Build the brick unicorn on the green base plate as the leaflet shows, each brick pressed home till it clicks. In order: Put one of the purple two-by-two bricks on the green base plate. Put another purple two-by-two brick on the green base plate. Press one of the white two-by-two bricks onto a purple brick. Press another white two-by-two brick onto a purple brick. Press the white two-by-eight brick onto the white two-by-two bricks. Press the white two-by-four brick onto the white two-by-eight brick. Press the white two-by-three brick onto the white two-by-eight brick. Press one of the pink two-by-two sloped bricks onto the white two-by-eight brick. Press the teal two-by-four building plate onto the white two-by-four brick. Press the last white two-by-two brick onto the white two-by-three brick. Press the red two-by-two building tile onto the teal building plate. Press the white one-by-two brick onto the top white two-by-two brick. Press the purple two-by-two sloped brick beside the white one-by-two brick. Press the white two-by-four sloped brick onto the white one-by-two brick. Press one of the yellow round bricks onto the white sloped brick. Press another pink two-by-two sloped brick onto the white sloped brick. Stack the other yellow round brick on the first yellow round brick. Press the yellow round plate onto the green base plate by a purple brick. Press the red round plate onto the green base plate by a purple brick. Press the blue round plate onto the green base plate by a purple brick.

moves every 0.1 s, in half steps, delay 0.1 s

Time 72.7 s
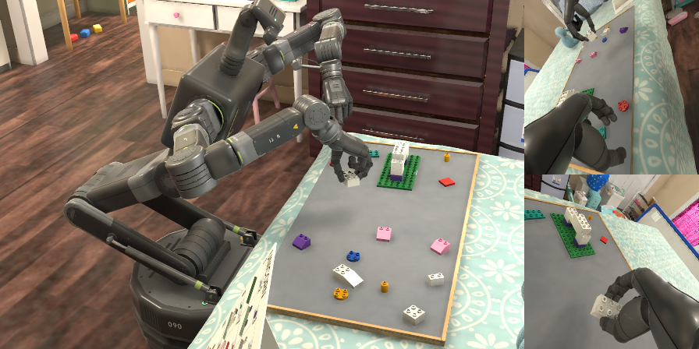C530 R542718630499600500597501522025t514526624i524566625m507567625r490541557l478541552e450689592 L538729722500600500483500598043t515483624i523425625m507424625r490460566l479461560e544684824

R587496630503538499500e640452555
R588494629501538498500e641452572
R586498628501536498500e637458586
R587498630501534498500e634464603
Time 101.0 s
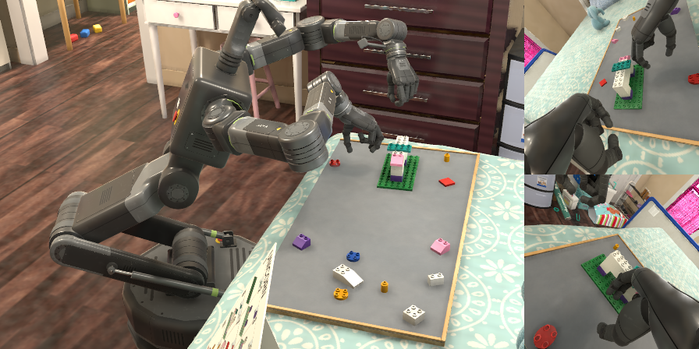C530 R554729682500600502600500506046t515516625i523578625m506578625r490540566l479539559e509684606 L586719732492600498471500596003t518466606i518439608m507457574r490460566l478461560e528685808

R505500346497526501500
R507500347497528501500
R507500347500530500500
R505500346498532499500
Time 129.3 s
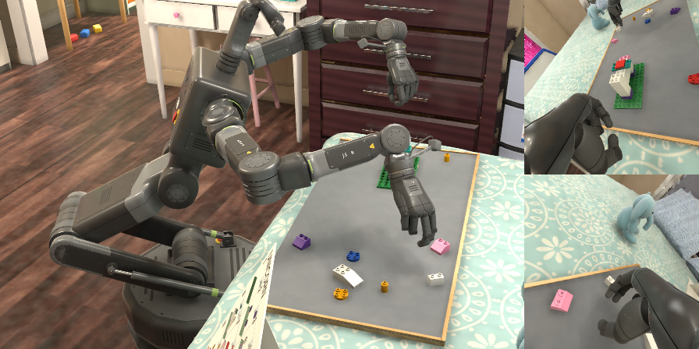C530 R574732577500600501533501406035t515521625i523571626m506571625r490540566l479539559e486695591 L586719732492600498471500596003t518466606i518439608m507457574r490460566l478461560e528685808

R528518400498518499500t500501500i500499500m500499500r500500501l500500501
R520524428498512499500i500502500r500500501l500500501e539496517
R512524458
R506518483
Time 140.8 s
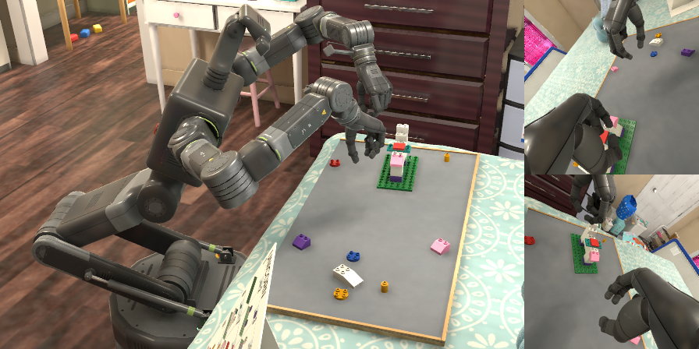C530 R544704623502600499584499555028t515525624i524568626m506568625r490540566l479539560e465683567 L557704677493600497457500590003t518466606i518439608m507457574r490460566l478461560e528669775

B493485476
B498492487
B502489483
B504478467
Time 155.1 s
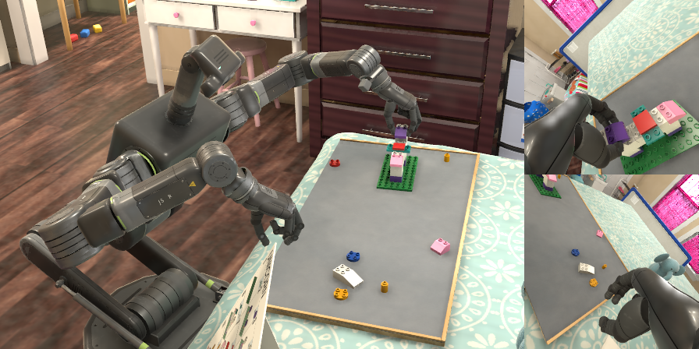C530 R493704543501600498598499519028t515525624i524568626m506568625r490540566l479539560e398683522 L583720691504600499404504528025t515474624i524434625m506433625r490457556l478458551e513697759

L499518502
hold
hold
L499510502
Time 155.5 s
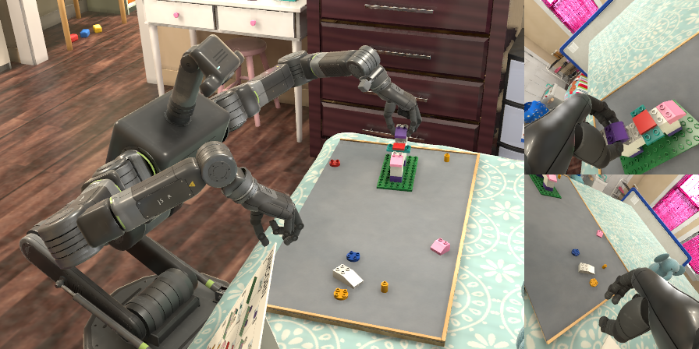C530 R493704543501600498598499519028t515525624i524568626m506568625r490540566l479539560e398683522 L583720691504600499404504528025t514474624i524434625m506433625r490457556l478458551e513697759

L498502503t502476493i498514496m500512496
L498500503t501492498i499505499m500504499
L498498503t500501500i500499500m500499500
Lt500501500i500499500
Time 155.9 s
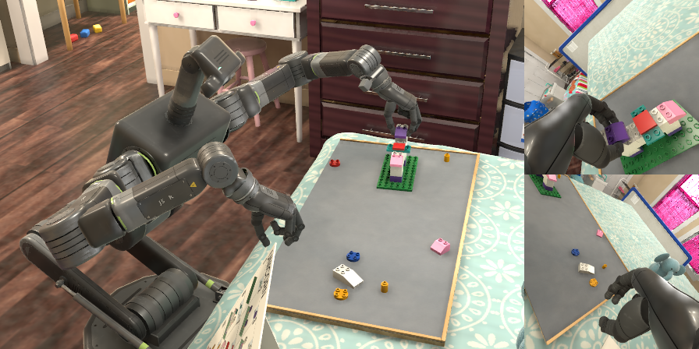C530 R493704543501600498598499519028t515525624i524568626m506568625r490540566l479539560e398683522 L583720691503600499404503528027t515475624i524433626m506433626r490457556l478458551e513697759

L497494501t500501500i500498500m500498500
L496480495t500502500i500498500m500498500
L490464482500502500500t500503500i500497500m500497500
L475462449500512500500t500508500i500492500m500492500r500500503l500500502
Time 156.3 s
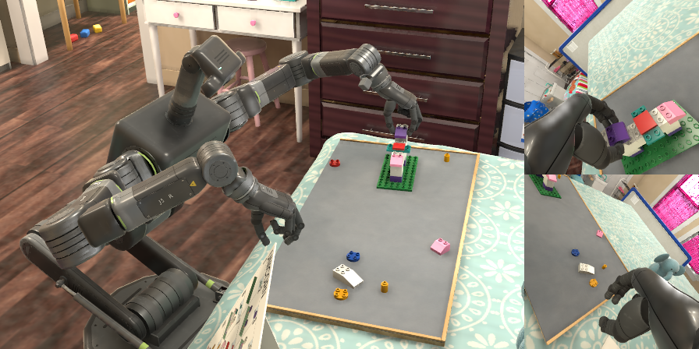C530 R493704543501600498598499519028t515525624i524568626m506568625r490540566l479539560e398683522 L582718691503600499404503528032t515477624i524430626m506430626r490457556l478458551e513697759

L461474415500524500500r500501504l501502505
L448492386500538500500r500504505l501504505
L443502374500548500500r500502505l501502505
L442510373500556500500r500500504l500500503e540476454
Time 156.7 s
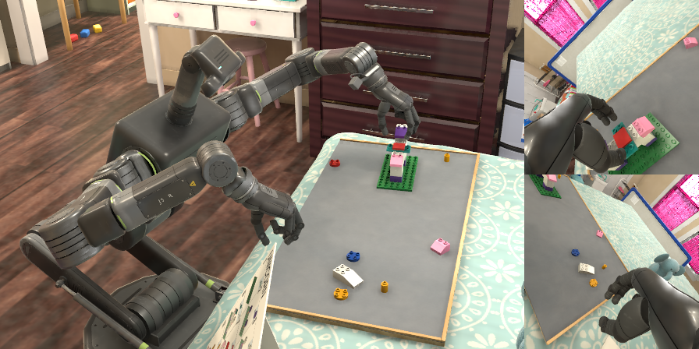C530 R493704543501600498598499519028t515525624i524568626m506568625r490540566l479539560e397683522 L575715674503600499410503544047t515484624i524423626m506423626r490460561l479461556e518693754

L441512375499562502500r500499503l500500503e540476450
L443512378499566502500r500500502e541476445
L444516384501566503500e541484436
L449514384500568500500r500501501e543488430
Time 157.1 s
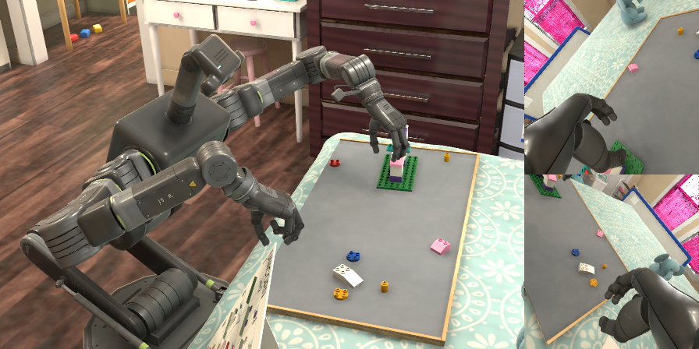C530 R493704543501600498598499519028t515525624i524568626m506568625r490540566l479539560e397683522 L565717651502600499435502576047t515485624i524423626m506422626r490459565l478461559e526689745

L448514386500570500500r500500501e544492421
L448516386500572500500e544494409
L448518386499572502500e543500400
L448518389499570502500e539506395
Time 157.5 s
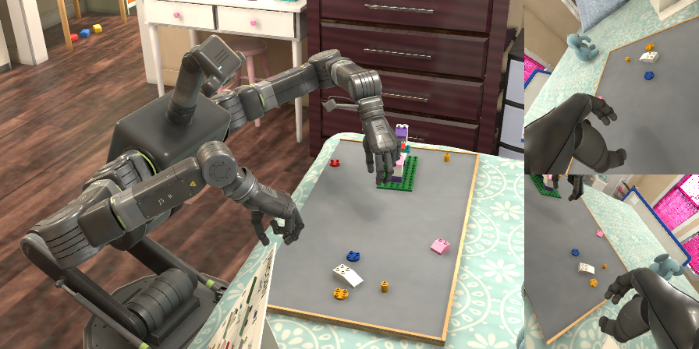C530 R493704543501600498598499519028t515525624i524568626m506568625r490540566l479539560e397683522 L556720629501600499475501597047t515485624i524423626m506422626r490460566l478461559e534686730

L448518389500570500500e535514385
L448518389500568500500e529516372
L448520386500568500500e520518364
L446522385500566500500e509520355
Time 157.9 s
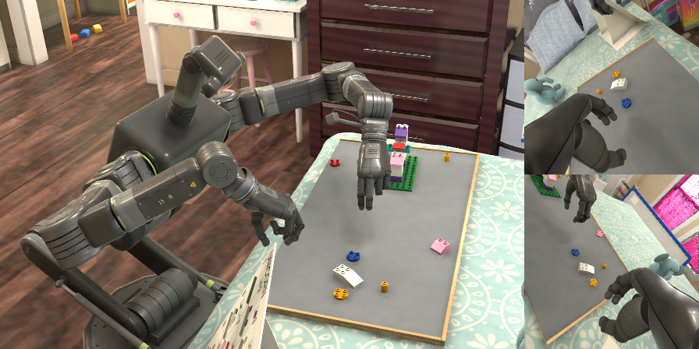C530 R493704543501600498598499519028t515525624i524568626m506568625r490540566l479539560e397683522 L546724607500600500521500598047t515485624i524423626m506422626r490460566l479461559e541688709

L444524381498564499500e496524345
L443526378498560499500e480526340
L443530378498556499500e465526335
L448536389501546498500e452526349
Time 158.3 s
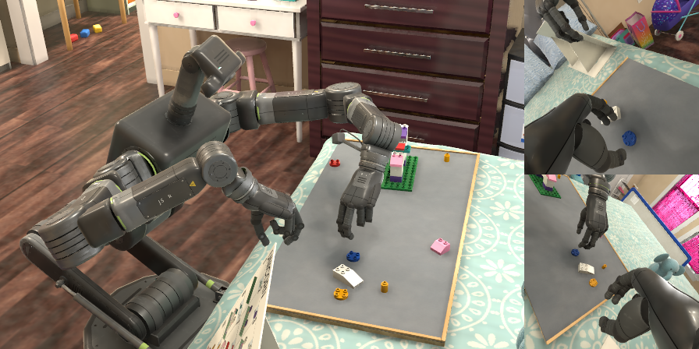C530 R493704543501600498598499519028t515525624i524568626m506568625r490540566l479539560e397683522 L536729584500600500558500581047t515485624i524423626m506422626r490460566l479461559e541691681

L458538408501534498500e450524375
L471538440498520499500e463522419
L484534469
L496522491
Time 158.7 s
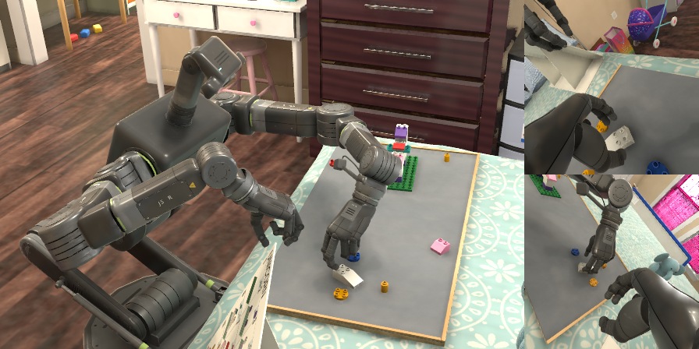C530 R493704542501600499598499519028t515525624i524568626m506568625r490540566l479539560e397683522 L529737568500600501574500567047t515485624i524423626m506422626r490460566l479461559e533696657

hold
L498500503
hold
hold
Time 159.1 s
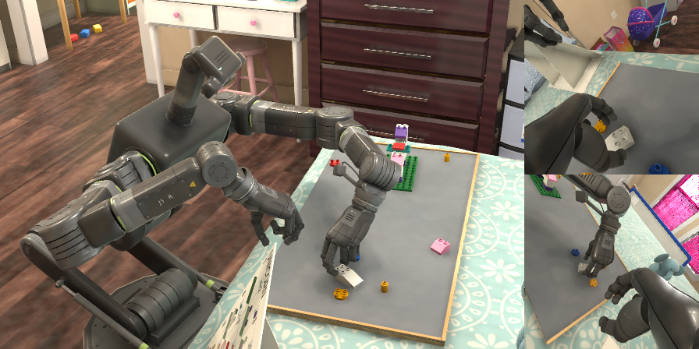C530 R493704543501600498598499519028t515525624i524568626m506568625r490540566l479539560e397683522 L529739567500600500574500567047t515485624i524423626m506422626r490460566l479461559e532697656

L502510501500502500500
L502522501t500497500i500504499m501504499
L502528501t500495500i500506499m501506499
L501520503
